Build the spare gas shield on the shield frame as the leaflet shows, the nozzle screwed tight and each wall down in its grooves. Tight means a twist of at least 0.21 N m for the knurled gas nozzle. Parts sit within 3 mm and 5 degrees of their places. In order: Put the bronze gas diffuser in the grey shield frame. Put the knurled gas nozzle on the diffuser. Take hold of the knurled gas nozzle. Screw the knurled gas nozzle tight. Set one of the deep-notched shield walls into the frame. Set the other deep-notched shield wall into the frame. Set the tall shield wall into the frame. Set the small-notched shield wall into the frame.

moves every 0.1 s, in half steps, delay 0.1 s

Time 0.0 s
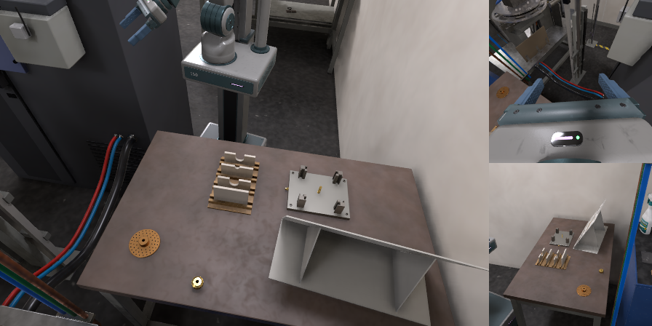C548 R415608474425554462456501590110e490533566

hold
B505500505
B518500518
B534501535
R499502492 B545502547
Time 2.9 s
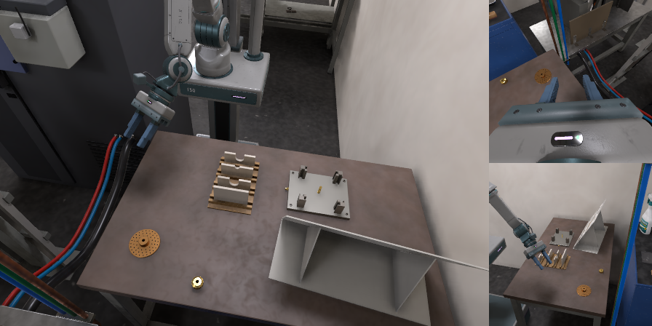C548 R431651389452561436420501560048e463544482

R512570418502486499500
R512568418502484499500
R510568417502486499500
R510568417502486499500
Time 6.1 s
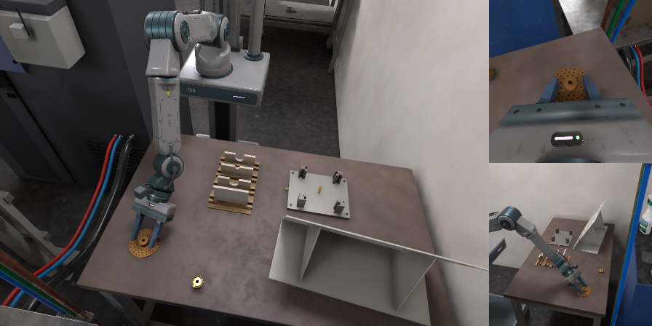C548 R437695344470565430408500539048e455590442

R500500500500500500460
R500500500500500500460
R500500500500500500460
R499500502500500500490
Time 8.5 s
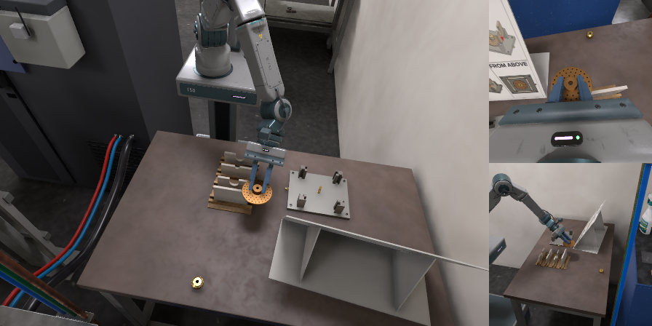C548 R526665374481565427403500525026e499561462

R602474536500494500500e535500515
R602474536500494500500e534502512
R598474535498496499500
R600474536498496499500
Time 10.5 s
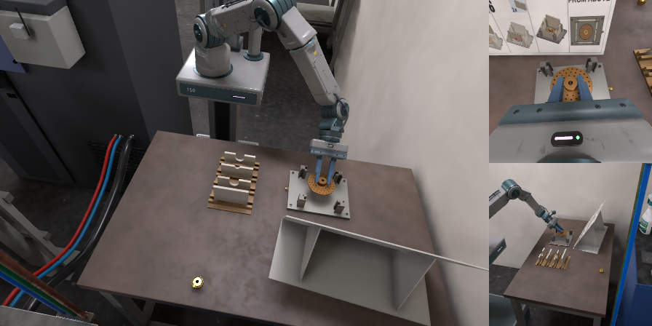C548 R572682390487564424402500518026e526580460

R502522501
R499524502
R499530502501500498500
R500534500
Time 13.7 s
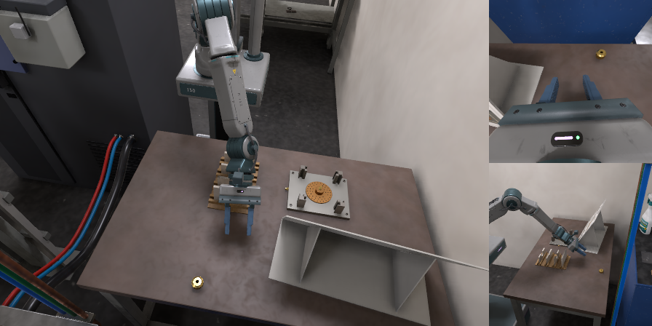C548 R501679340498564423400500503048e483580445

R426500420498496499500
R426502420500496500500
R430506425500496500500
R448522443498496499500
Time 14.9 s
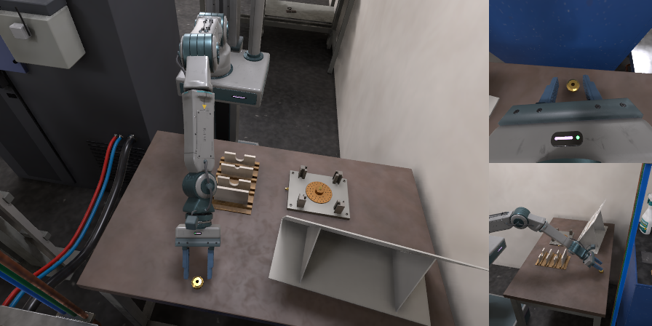C548 R480687318501563423400500499048e476600436

R492538493
R494542492
R498534493
R497520495
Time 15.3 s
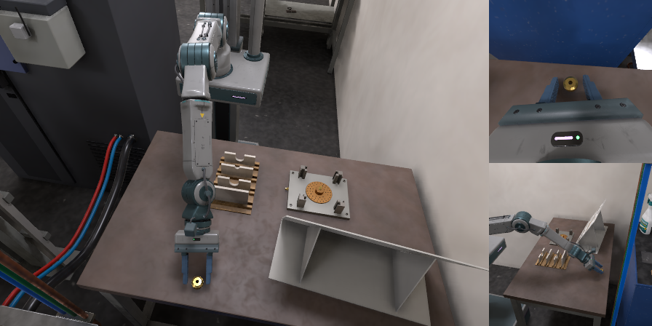C548 R479695316501563423400500499048e474608434

R499510496
hold
hold
hold
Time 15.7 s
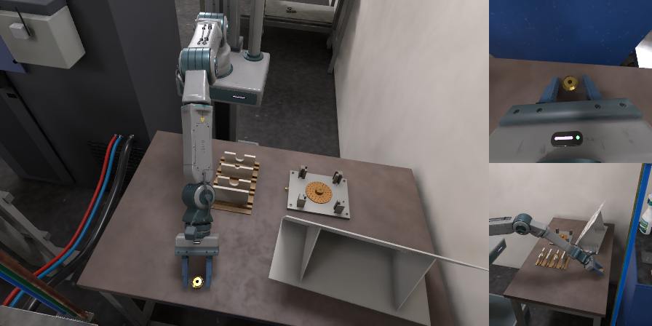C548 R479696316501563423400500499048e474609434

R500500500
R500500500499500502460
R500500500499500502460
R500500500500500500460
hold
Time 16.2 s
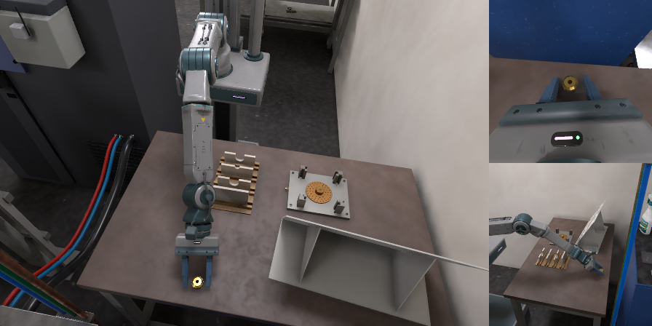C548 R479696316501563423400500499048e475609434

hold
R499500502500500500470
R501496502
R501474502
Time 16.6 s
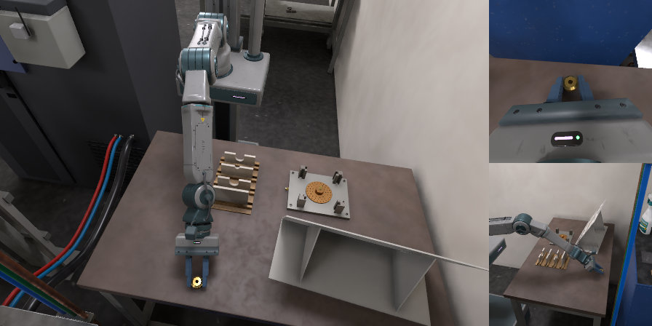C548 R479696316501563423400500499029e474609434

R505448506
R518432524
R533432543
R547452566502502501500
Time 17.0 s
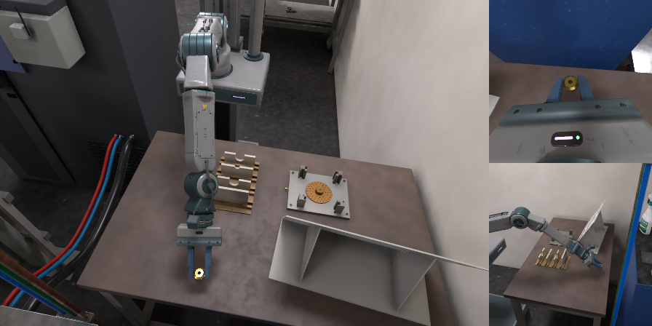C548 R483683321501563422400500499029e476595437

R561476583e504426530
R570492587e504440528
R570496587500502500500e512450524
R573496584e524456524
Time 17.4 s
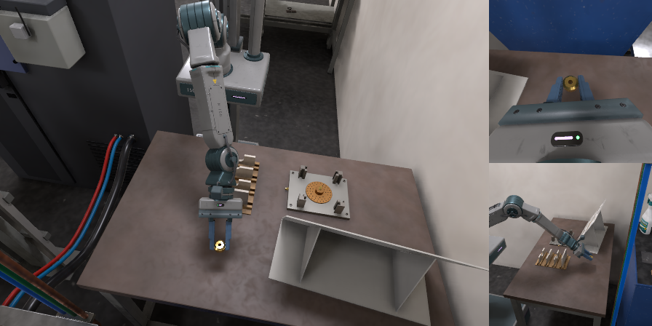C548 R498680341500563423400500501029e477581443

R579494579500502500500
R584496577
R587496574500502500500
R588494568500504500500
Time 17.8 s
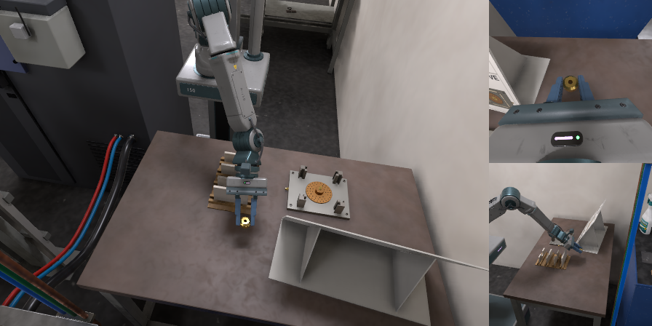C548 R514679355499563423400500501029e485574448

R590494564502504501500
R593492561
R593492559500502500500
R594492557500504500500
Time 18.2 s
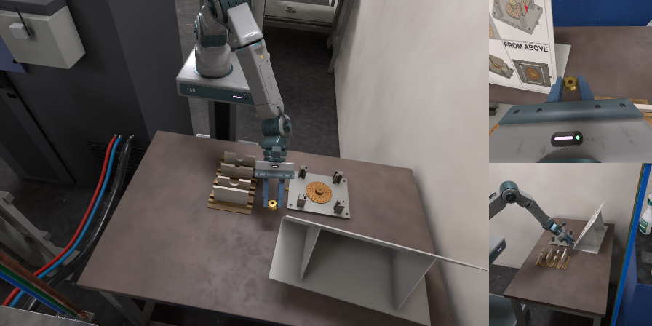C548 R534677368497564423400500504029e498571453

R594494555500504500500
R598492556500504500500
R596492555
R596492555500502500500
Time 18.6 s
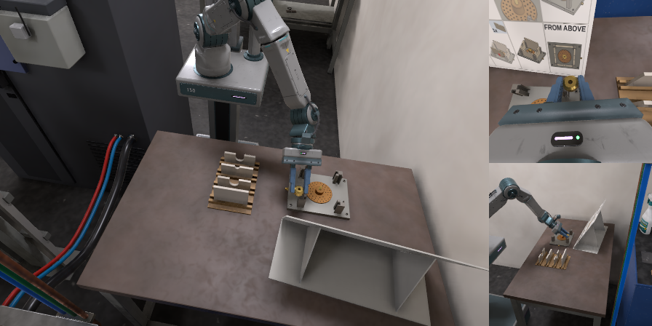C548 R556676380495564423400500506029e511572457

R591498552500504500500
R571514542
R548532527
R523532513
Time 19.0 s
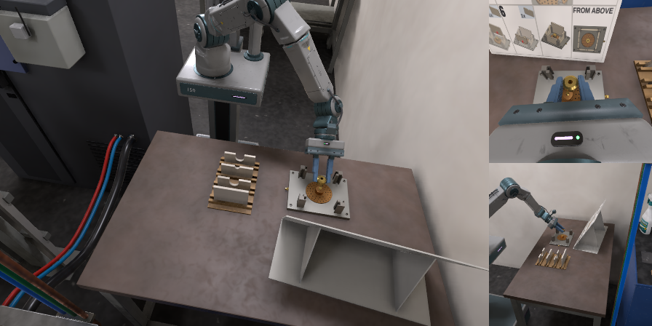C548 R572680389494564423400500508029e522577460

R505522504e505518489
R498510499
R498504499
hold
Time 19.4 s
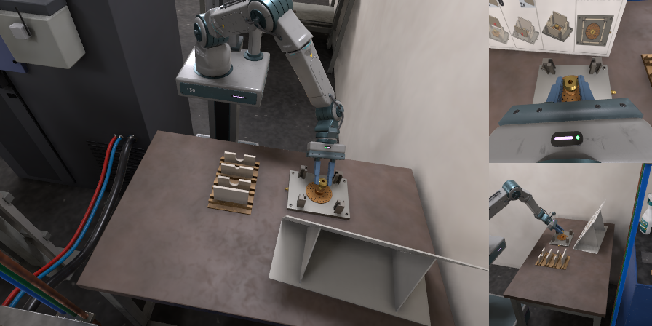C548 R572682389494564423400500508029e522579458

R501500502
hold
hold
R501510502
R501518502498500499500
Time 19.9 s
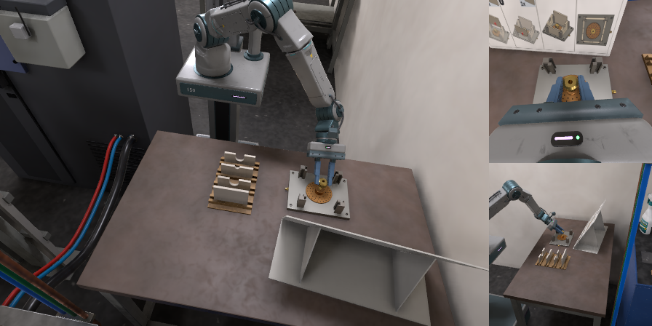C548 R572683390494564423400500508029e523580458

R499520502
R500516500
R501514502
R501510502
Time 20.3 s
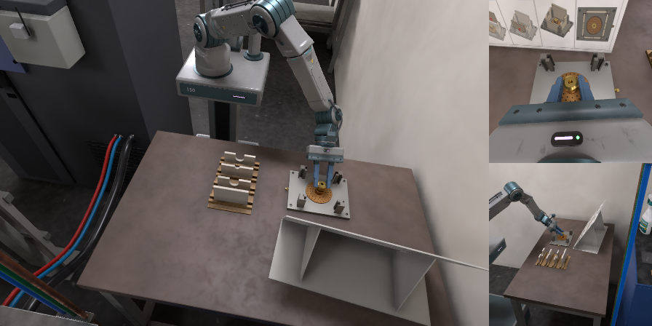C548 R572687389494563422400501509029e524582457

hold
hold
R501504502500500500510
R501502502500500500518
R500500500
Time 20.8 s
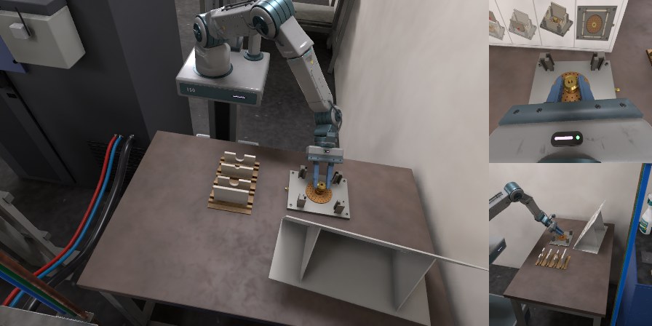C548 R573687390494563423400500508047e524583457

R498498499502500501500
R498500499508500500500
R499502498517500499500
R496504499526500497500
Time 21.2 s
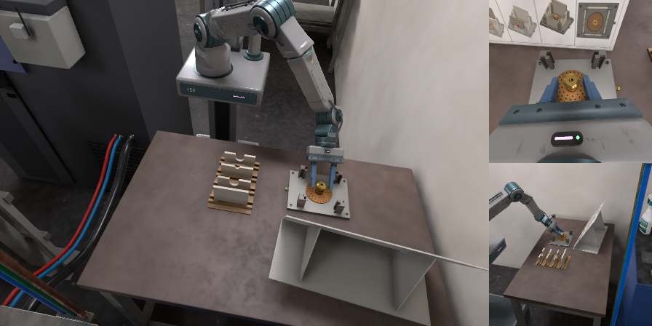C548 R573687390494568427400500508047e523582456

R498504501532500497500
R499504502536500498500
R499504502536500498500
R499504502537500496500
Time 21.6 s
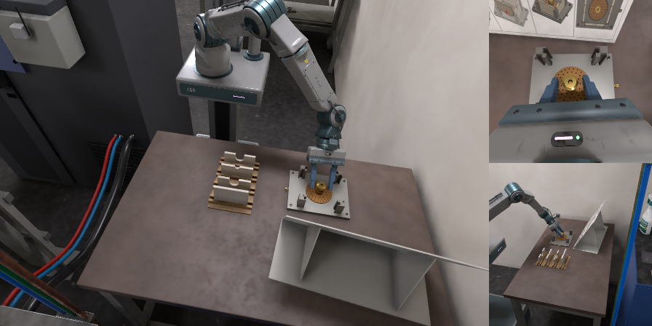C548 R572688390495582443400500508047e515582452

R499502502537500496500
R501502502537500496500
R501502504538500499500
R501502504538500499500
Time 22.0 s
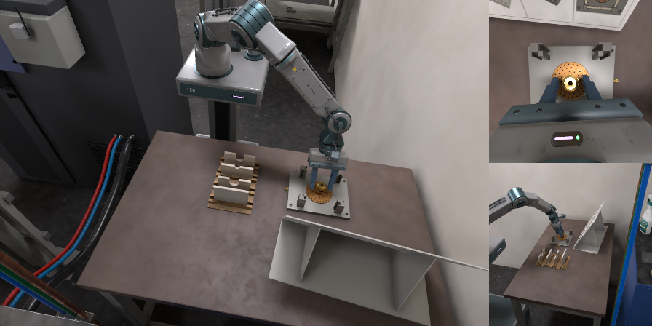C548 R572689391497596471400499509047e508589445

R501500504537500496500
R501500504532500497500
R499500504526498497500
R499500502518500497500
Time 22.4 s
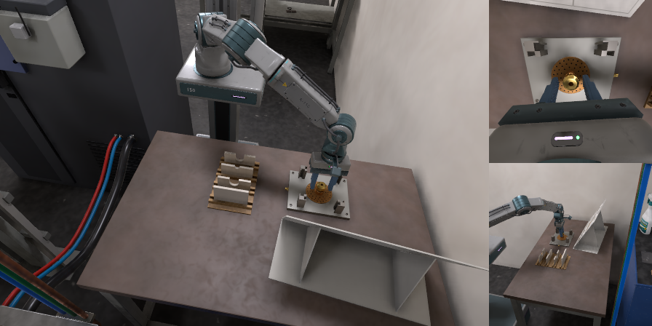C548 R572689391499600492400499509047e505598441

R499500502511500499500
R499500502506500500500
hold
hold
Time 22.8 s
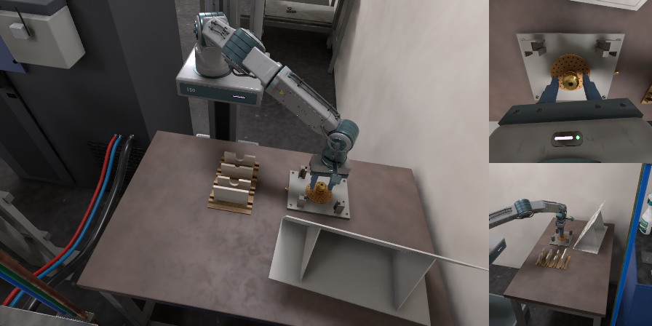C548 R572689392500600500400500508047e505601440

hold
R501498498
R499498498500500500460
R499498498500500500460
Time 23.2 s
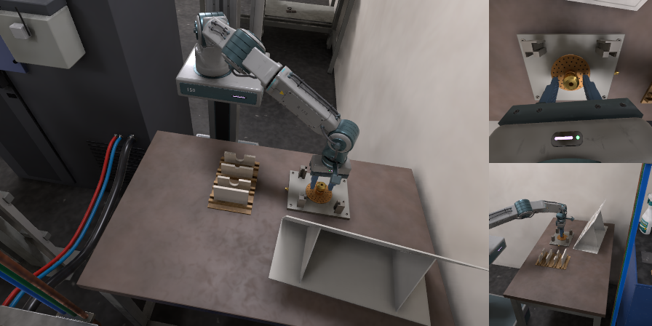C548 R572689391500600500400500508031e505601440

R498500499500500500460
R502500501500500500490
R502500501500508500490
R502500501500544500490
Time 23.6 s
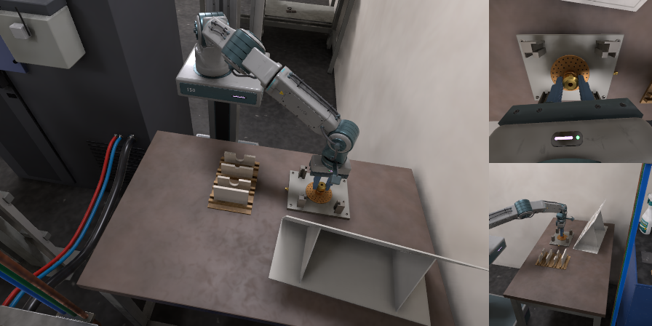C548 R572689391500600500401500515029e505601440

R500500500500582500500e509492505
R500502500499602502500
R500502500499606502500
R500502500499606502500
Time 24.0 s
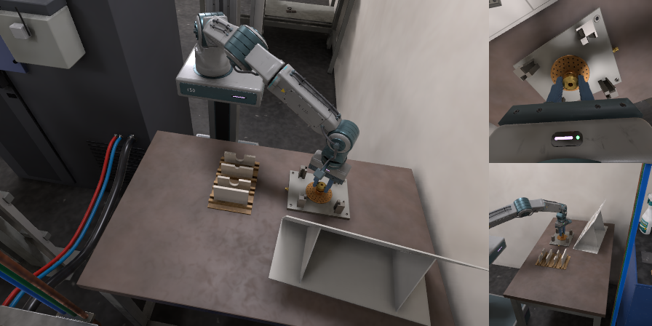C548 R572689391500600500438500578029e508598442

R500502500499606502500
R500502500501606502500e514494508
R500502500501606502500
R500502500501606502500
